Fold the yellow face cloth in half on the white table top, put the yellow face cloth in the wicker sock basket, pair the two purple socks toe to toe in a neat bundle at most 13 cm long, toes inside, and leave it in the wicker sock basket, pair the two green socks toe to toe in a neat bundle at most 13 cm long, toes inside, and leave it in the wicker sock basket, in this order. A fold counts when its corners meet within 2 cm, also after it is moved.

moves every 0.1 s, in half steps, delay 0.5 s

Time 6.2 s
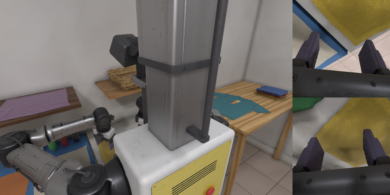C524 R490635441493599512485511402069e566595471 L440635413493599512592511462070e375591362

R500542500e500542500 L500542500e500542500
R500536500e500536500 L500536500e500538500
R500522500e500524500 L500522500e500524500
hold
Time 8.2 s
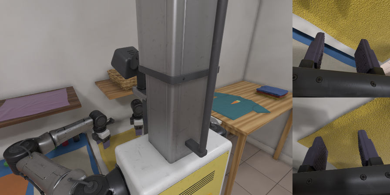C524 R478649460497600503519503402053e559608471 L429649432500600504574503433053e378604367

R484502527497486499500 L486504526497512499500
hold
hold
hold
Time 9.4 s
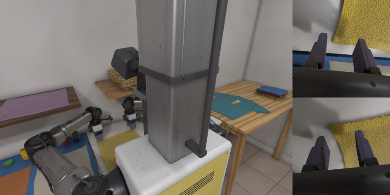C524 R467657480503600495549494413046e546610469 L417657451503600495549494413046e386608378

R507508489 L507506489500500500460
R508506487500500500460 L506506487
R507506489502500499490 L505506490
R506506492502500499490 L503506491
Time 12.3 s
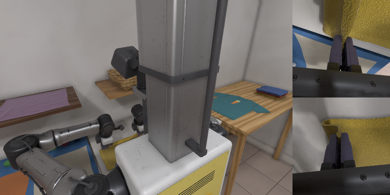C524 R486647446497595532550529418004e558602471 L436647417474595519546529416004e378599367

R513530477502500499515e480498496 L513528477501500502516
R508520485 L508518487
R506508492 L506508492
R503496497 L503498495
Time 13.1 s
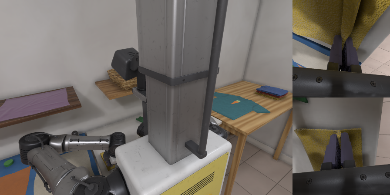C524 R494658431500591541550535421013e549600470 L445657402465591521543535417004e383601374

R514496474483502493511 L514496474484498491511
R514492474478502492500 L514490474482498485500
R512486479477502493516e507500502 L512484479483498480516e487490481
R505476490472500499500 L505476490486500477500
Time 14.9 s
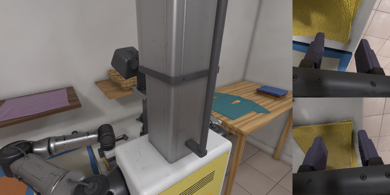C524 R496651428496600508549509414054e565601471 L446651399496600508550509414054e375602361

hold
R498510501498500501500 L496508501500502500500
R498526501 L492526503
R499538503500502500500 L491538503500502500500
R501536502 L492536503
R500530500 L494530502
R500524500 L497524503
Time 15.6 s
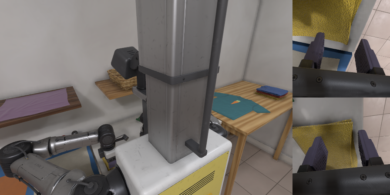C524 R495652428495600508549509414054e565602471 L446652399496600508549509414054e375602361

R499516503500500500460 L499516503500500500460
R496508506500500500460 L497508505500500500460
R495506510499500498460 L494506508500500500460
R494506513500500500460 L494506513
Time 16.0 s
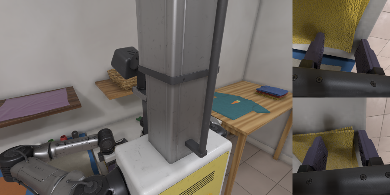C524 R495660428496600508549509413054e565607471 L445659400496600508549509413054e374607360

R494506508498500501490 L494504513498500501460
R497506505497500499490 L496504508498500501490
R499506504497500499490 L497506505497500499490
R497508505499500498491 L497506503497500499490
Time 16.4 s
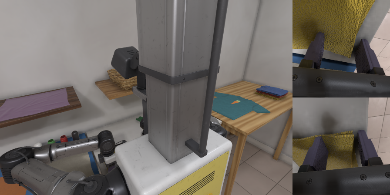C524 R495661429496600508549509413044e564607471 L444661401496600508549509413050e374608359

R497508505499502498492 L497506503499500498490
R501508502499500498494 L497506503500500500490
R500508500499500498495 L498506501498500501490
L501506497498500501490
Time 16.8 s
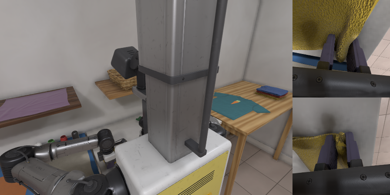C524 R493661432495600508549509413016e565607471 L443661404495600508548509413022e374607360

R502508499 L503506495497500499492
L501506497497500499490
L499506498498500501490
L499506498500500500490
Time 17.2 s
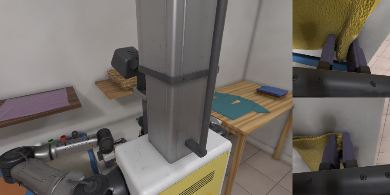C524 R493660432496600508549509413008e565607471 L442661405495600508548510413015e374607360

hold
L501506497497500499491
L503506495497500499493
L501506497498500501494
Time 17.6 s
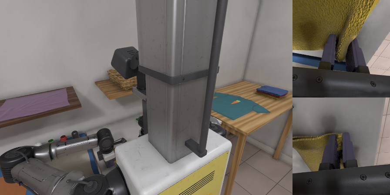C524 R493660432496600508548509413009e564607471 L442661404495600508548509413021e374607360

hold
L499508498
hold
R502504499 L499504498
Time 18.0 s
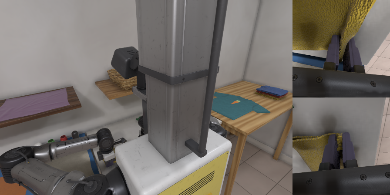C524 R493660432496600508548509413009e564607471 L443660404496600508548509413009e374607359

R499488503503500501500 L498488501501500502500
R496468508505500503500 L496468506505500503500
R495450510508500504500 L493450511508500504500
R493438511510500505500 L493438511508500506500
R495428510513500508500e504446499 L496428508513500508500e500446500
R498420507516498509500 L499420504516498509500
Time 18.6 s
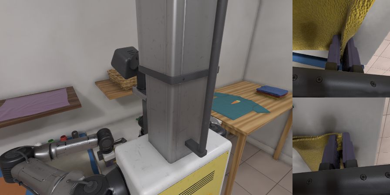C524 R493660432496600508548509413008e564606471 L443660404495600508548509413008e374607360

R502410506518498511500 L503410501519498513500
R503408503521498512500 L504408501521498512500
R503420501518498511500 L504420499518498511500
R503442501515498508500 L504442499513498508500
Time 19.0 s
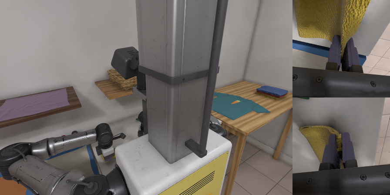C524 R492649434492599515548516414008e565598471 L441649406492599514548516414007e374598359

R501470502 L502470499508500504500
R500492500503500501500
L500500500
L500500500501500502500
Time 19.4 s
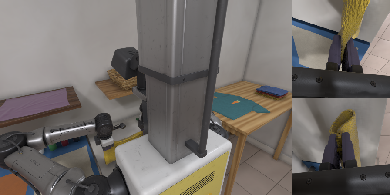C524 R492630435484595528547532418008e566586469 L442630407484595528547532418007e375586359

R500500500
hold
hold
B500496500
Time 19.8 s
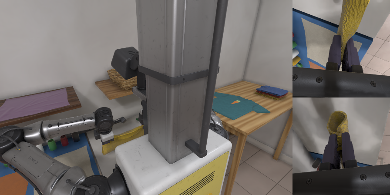C524 R492624435481593532547537420008e567583469 L442624406482593532546537420007e376584359

B500488500
B500478500
L505502503502500499500 B500468500
B500459500
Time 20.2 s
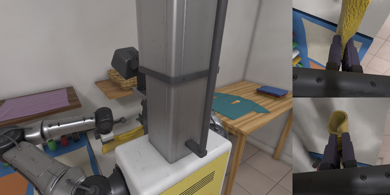C524 R492624435481593532547537420008e567583469 L442624406481593532546537420007e376583359

B500451501
B500445501
B500439501
B500434500
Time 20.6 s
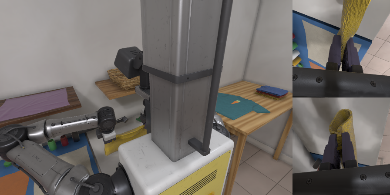C524 R497625438481593532547537420008e574583473 L447624409481593532546537420007e383584363

B500431500
B500431500
B500430501
B500431501
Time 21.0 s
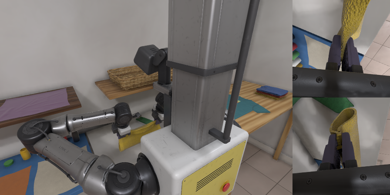C524 R516624449481593532547537420008e593583484 L466625420481593532546538420007e403584374

B500434501
B500439500
B500445500
B500451500
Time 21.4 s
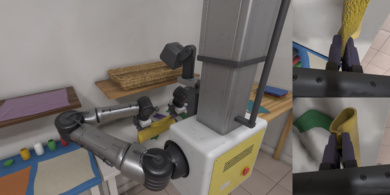C524 R541624464481593532547537420008e619583499 L492625434481593532546538420007e428584389

B500459501
B500467501
B500477500
B500487500
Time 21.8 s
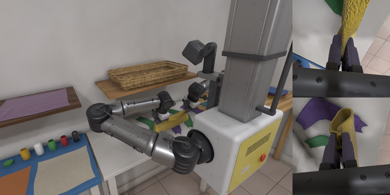C524 R565624478481593532547537420008e642583513 L516625448481593532547538420007e451584402

hold
hold
hold
hold
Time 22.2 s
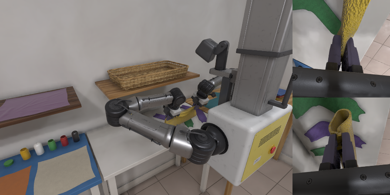C524 R580624486481593532547537420008e654583520 L530625456481593532547538420007e464584409

hold
hold
hold
hold
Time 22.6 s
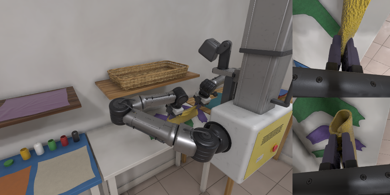C524 R581625486481593532547537420008e655583521 L531625457481593532547538420007e465584410

R500476500503500501500 L500476500503500503500
R500448500508500504500 L500448500508500504500
R501418502511500507500 L501418502510500505500
R501400502513500506500 L499400503513500506500
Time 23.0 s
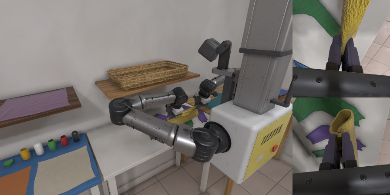C524 R581625487481593532547537420008e655583521 L531625457481593532547538420007e465584410

R501390502513500508500 L501390502513500508500
R500390500513500508500 L501388502513500508500
R501390502513500508500e514434472 L500388500513500508500e521422470
R498388501515500508500e523418461 L498388501514500510500e524416458
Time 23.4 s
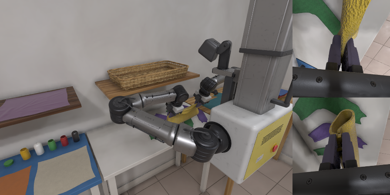C524 R581617487479591535546541421008e656577519 L531617457479591535546541421007e466578409

R500388500515502508500e522424459 L498390501516500509500e524430464
R500390500513500508500e523430456 L501390502515500508500e526436464
R501388502513500508500e524434454 L501388502515500508500e530434458
R501388502513500508500e518444458 L501388502513500508500e531440462
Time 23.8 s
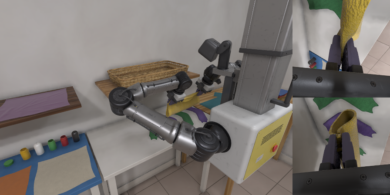C524 R581594487474586543544550426007e658564514 L531594458475586544543550425007e469563404

R501390502515500508500e514446455 L500390500513500508500e535440459
R499392503515500508500e516446453 L499392503513500508500e533448466
R492400509513500508500e504456461 L492400509513500508500e527464480
R485412518509500508500e489472474 L483412518510500505500e521478495
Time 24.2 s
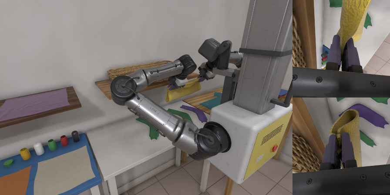C524 R581570487470580552541560431007e663548505 L531570458470580552540560431007e475549396

R472430530 L472430530
R461448541 L462446543
R447468556499502498500 L447468556498500501500
R438484567494502496500 L436484568495500497500
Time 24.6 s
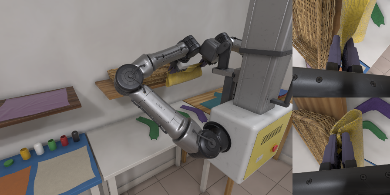C524 R581547487466573559537569437007e665538496 L531547458466573559536568437007e482538389

R430496574492500496500e438506510 L430496574492500494500
R428502579490500495500e433506508 L429500577492500494500
R426502580490500495500e425508504 L427504577490500495500
R425502578490500495500e418510500 L426504580490500495500
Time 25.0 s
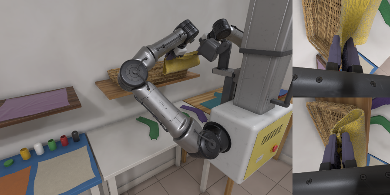C524 R574533494464571561536570439007e657535494 L525533465465571561536570439007e484537392

R425504578492500494500e412512496 L426502580490500495500
R427504577490500495500e403514488 L428502579490500495500
R432510574489500493500e398516480 L432510574489498493500
R438518565487500492500e396520472 L440518565487498492500
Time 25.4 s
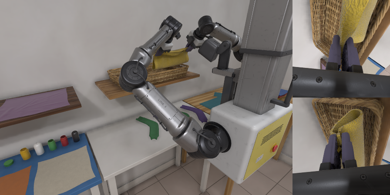C524 R560532510468577556538564434007e643536496 L510532481468576556538565434007e484541401

R453534548484500491500 L455532549484500491500
R468550532482500489500 L471548533482500489500
R485564518479500488500 L485566518479500488500
R496572506477500487500 L496574506477500487500
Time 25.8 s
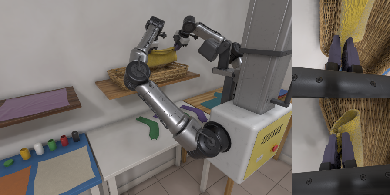C524 R544532527471582549541557429007e622539493 L494532498471582549541557429007e490543413

R503574495477500487500 L502572493477500487500e484526510
R508568485478500486500 L509564484477500487500e481522500
R516556471482500489500 L518554471482500489500e471520489
R525544460484500491500 L525544460484500491500e468512473
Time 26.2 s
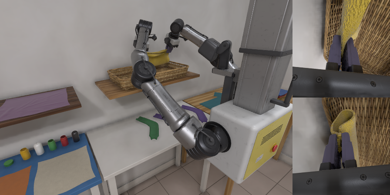C524 R535540536478590539545544423007e607545490 L485540507478590539545545423007e494547423

R527536455485500492500e545506527 L524538454487500492500e469502464
R526532453487500494500e544494519 L524534454487500492500e475494462
R524532458489500493500e541494516 L524532458489500493500e480492465
R521532463490500495500e535496511 L523530463492500494500e480498471
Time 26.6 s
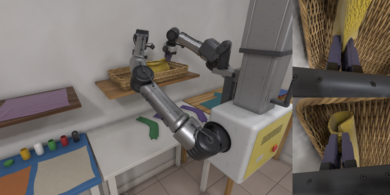C524 R536555534487596524549527417007e609551497 L486555505486596523548527417007e489552423

R519528468492500496500e530494507 L519528468492500496500e480506479
R518524473492500496500e525496506 L516524471492500496500e484508484
R511514482 L511514482
hold
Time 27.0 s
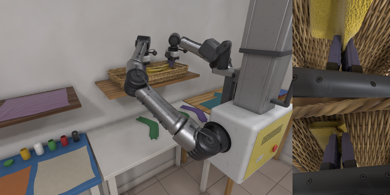C524 R542563525492599515550517415007e619552502 L492563496492599514549517415007e483552415

L500500500
hold
L500500500497500499500
hold
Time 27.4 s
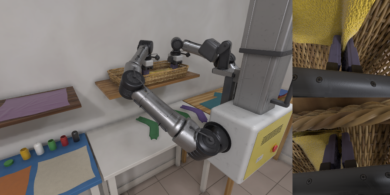C524 R546569519494599510550511414007e624551503 L495569489494599510550511414007e479553411

R500500500499500498537 L500500500500500500537
R501498497 L501500497
R503496495 L503498495
R504496494 L504496494
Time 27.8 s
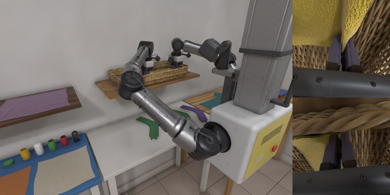C524 R546569518494599509550511414007e624551503 L496569489494599509550511414007e479553411

R504496494 L504494494
R503494495 L503494495
R502484493504500505511 L503484495504500501525
R502468493510500511500 L504466494513500502500
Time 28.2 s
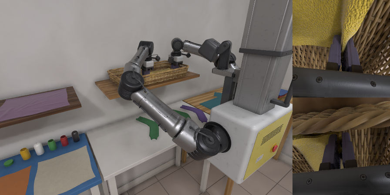C524 R546569518495599509550510414017e624551503 L496569489494599509550511414007e479553411

R504448494517500518510 L504448492523500505516
R506432494520500523500 L503436491530500507500
R509430490522500526509e542468486 L508430491534500507508e497476459
R514434487522500528500e549470488 L515432489535502505500e496478457
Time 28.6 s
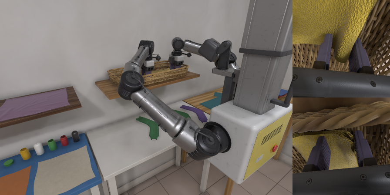C524 R547568517495599509550511414048e625550503 L496568488494599509550511414040e479552410

R527446480520498529500e565480497 L529444480535502503500
R545462472517498530500e585494507 L547462471535502499500
R556478471511498528500e590504510 L553480469530502496500
R552488472508498523500e578510507 L550490473524502496500
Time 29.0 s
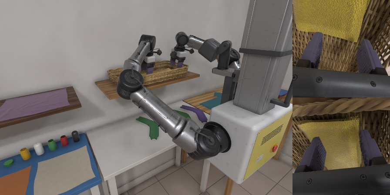C524 R547556515481596522547528417065e632544501 L497556486491596527549528418064e479548404

R535494480505498515500e554508505 L536494482516502497503
R514498491503498508500 L516496490508502497500
R502500499
hold
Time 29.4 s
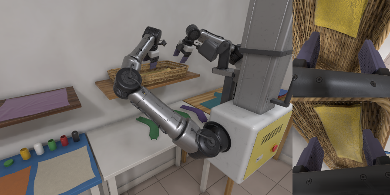C524 R555546510461586534540549422068e648542501 L505545481490585551548549427068e476546394

hold
hold
hold
hold
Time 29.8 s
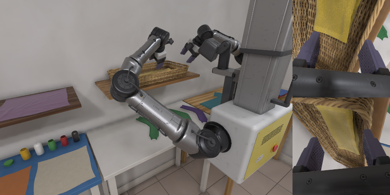C524 R561544507452580537535556425068e656543502 L511544478492580559548555432068e475547391

hold
L498500501
hold
hold
hold
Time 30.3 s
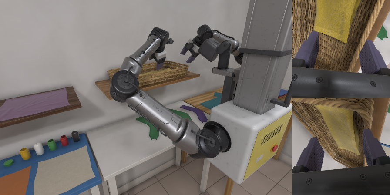C524 R561545507452580536536555425068e655543502 L511544478492580559548555432071e475547391

Le496508508
Le491524524
Le487536538
Le489540542
Le491540543
Le494540544
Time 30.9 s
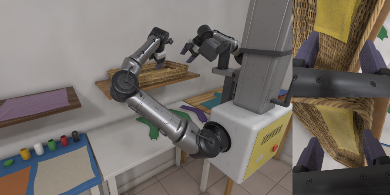C524 R561545507452580536536555425068e655543502 L511544478492580559548555432071e475547392

Le496540546
Le499540547
Le503538546
hold
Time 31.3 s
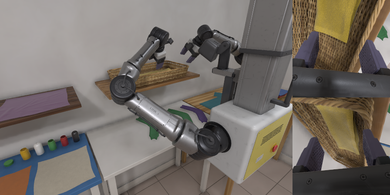C524 R561545507452580536536555425068e655543502 L511544478492580559548555432071e472555400

hold
hold
hold
hold
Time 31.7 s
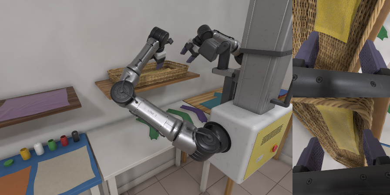C524 R561544507452580536536555425068e655543502 L511544478492580559548555432071e472564410

Re494508508
Re484524520
Re474538530
Re468542530
Re465542529
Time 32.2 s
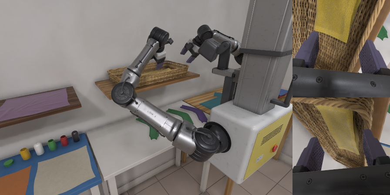C524 R561544507452580536536555425068e655543502 L511544478492580559548555432071e472564410

Re462542525
Re460544524
Re458542520
hold
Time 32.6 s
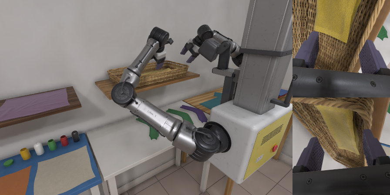C524 R561544507452580536536555425068e651550507 L511544478492580559548555432071e472564410

hold
Re496504501
hold
hold
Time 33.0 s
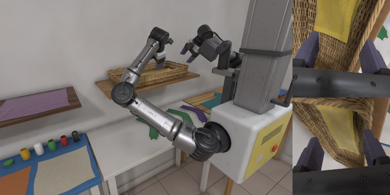C524 R561544507452580536536555425068e642559512 L511544478492580559548555432071e472564410

R516500484503500503496e525492498 L516500484504502501494
R535500465504498507485e553484495 L535500467509502501483e492486469
R556500447506496513500e581478490 L556500447515504499500e488472445
R565502436505494515478e583486491 L567502435516506499475e488474447
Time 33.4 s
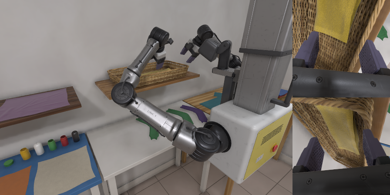C524 R561544507452580536536555425068e641560513 L511544478492580559548555432071e472564410

R565512436504494513500e571502497 L564512434515508499500
R555526445504494511474e558516502 L557526443512508498485
R543546458500492506500 L543546458506510498500
R532564470496492501500 L528564470501512497500
